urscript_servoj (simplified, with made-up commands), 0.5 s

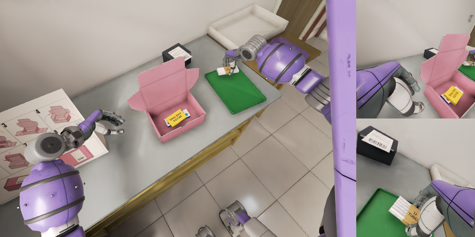R joints 75 49 -41 68 41 -60 32, 637 -432 852, 0 -1 -100, 94 -35 1, 36, tips 16 19 124, 21 70 125, 4 69 125, -13 68 121. L joints 72 36 -26 80 84 -72 8, 591 151 951, -23 -60 -77, -93 36 0, 24, tips 15 -27 124, 21 -66 126, 4 -66 126, -13 -66 122. Torso joints 417. Base. Camera 243 101 1453, 44 -24 -87, -56 -83 -6
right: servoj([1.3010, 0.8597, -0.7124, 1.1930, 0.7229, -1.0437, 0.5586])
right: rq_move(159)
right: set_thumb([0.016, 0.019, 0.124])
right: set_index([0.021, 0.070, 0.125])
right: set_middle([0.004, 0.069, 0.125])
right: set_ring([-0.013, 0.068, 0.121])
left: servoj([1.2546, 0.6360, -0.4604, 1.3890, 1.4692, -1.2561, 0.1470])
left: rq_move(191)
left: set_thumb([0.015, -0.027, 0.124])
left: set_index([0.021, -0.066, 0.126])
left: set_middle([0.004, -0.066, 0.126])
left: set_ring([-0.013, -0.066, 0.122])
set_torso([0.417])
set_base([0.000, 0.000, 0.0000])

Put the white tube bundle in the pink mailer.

right: servoj([1.1879, 0.9905, -0.6821, 1.6618, 0.7391, -1.2128, 0.7111])
right: rq_move(197)
right: set_thumb([0.016, 0.034, 0.122])
right: set_index([0.021, 0.062, 0.124])
right: set_middle([0.004, 0.065, 0.124])
right: set_ring([-0.013, 0.066, 0.121])
left: servoj([1.2539, 0.6357, -0.4606, 1.3877, 1.4691, -1.2554, 0.1460])
left: rq_move(193)
set_base([0.000, 0.000, -0.0001])
